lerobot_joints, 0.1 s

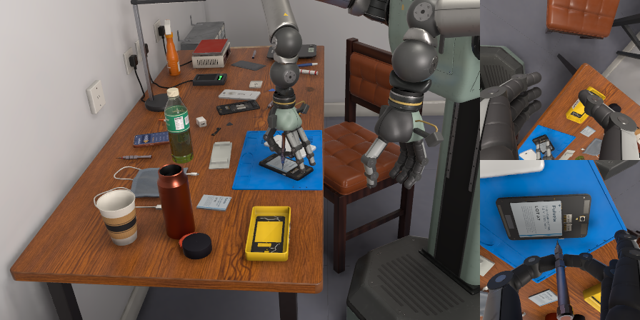R joints 113 29 -123 117 -60 4 61, 478 -132 66, 8 3 -100, -39 92 0, 5, tips 0 -13 129, 23 81 144, 0 10 131, -23 81 144. L joints 139 55 -126 125 -76 15 -26, 472 292 216, 18 0 -98, 98 -2 18, 52, tips 0 36 145, 23 -34 146, 0 -34 146, -23 -34 146. Torso joints 629. Base. Camera 1056 971 770, -33 -80 -49, -90 42 -8
{"right_j1.pos": 113.0, "right_j2.pos": 29.4, "right_j3.pos": -123.3, "right_j4.pos": 117.1, "right_j5.pos": -59.7, "right_j6.pos": 3.8, "right_j7.pos": 61.2, "right_grip.pos": 4, "right_thumb_x.pos": 0.0, "right_thumb_y.pos": -12.8, "right_thumb_z.pos": 128.9, "right_index_x.pos": 23.0, "right_index_y.pos": 81.0, "right_index_z.pos": 144.3, "right_middle_x.pos": 0.0, "right_middle_y.pos": 9.9, "right_middle_z.pos": 130.8, "right_ring_x.pos": -23.0, "right_ring_y.pos": 81.0, "right_ring_z.pos": 144.3, "left_j1.pos": 139.2, "left_j2.pos": 55.2, "left_j3.pos": -126.1, "left_j4.pos": 125.3, "left_j5.pos": -75.6, "left_j6.pos": 15.0, "left_j7.pos": -25.7, "left_grip.pos": 42, "left_thumb_x.pos": 0.0, "left_thumb_y.pos": 35.9, "left_thumb_z.pos": 145.2, "left_index_x.pos": 23.0, "left_index_y.pos": -34.2, "left_index_z.pos": 146.4, "left_middle_x.pos": 0.0, "left_middle_y.pos": -34.3, "left_middle_z.pos": 146.5, "left_ring_x.pos": -23.0, "left_ring_y.pos": -34.5, "left_ring_z.pos": 146.2, "t1.pos": 629.0, "forward.pos": 0.0, "left.pos": 0.0, "turn_left.pos": 0.0}

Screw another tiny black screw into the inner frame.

{"right_j1.pos": 115.1, "right_j2.pos": 30.1, "right_j3.pos": -126.4, "right_j4.pos": 117.0, "right_j5.pos": -55.6, "right_j6.pos": 6.5, "right_j7.pos": 30.2, "right_grip.pos": 0, "right_thumb_x.pos": 0.0, "right_thumb_y.pos": 9.0, "right_thumb_z.pos": 111.0, "right_index_x.pos": 23.0, "right_index_y.pos": 81.5, "right_index_z.pos": 143.9, "right_middle_x.pos": 0.0, "right_middle_y.pos": -23.3, "right_middle_z.pos": 100.7, "right_ring_x.pos": -23.0, "right_ring_y.pos": 81.5, "right_ring_z.pos": 143.9, "left_j1.pos": 139.2, "left_j2.pos": 55.2, "left_j3.pos": -126.1, "left_j4.pos": 125.3, "left_j5.pos": -75.6, "left_j6.pos": 15.1, "left_j7.pos": -25.7, "left_grip.pos": 41, "left_thumb_x.pos": 0.0, "left_thumb_y.pos": 36.0, "left_thumb_z.pos": 145.1, "left_index_x.pos": 23.0, "left_index_y.pos": -34.3, "left_index_z.pos": 146.3, "left_middle_x.pos": 0.0, "left_middle_y.pos": -34.0, "left_middle_z.pos": 146.6, "left_ring_x.pos": -23.0, "left_ring_y.pos": -34.3, "left_ring_z.pos": 146.7, "t1.pos": 628.2, "forward.pos": 0.1, "left.pos": 0.0, "turn_left.pos": 0.0}
